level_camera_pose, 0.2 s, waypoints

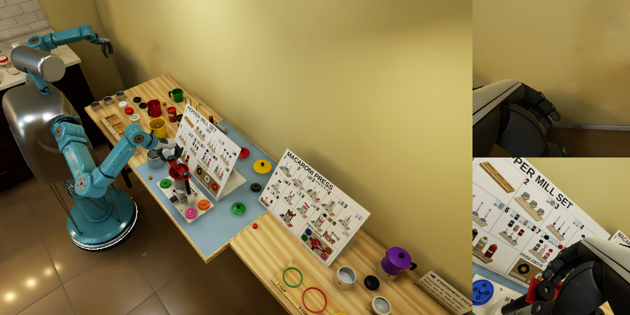R -294 971 866, 0 100 -1, 91 0 43, 32, tips 15 23 124, 24 70 125, 7 70 126. L -839 994 1794, 0 100 1, -16 1 -99, 33, tips 15 -23 124, 24 -71 125, 6 -71 125. Base. Camera 1199, 0 75 67, 100 0 0
R426743467500600499591500543032t500500500i500500500m500500500 L290748698500600501484501401033t500500500i500500500m500500500 B500500500

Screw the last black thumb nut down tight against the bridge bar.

R427743467500600499564500577032t499500500 Li499500500
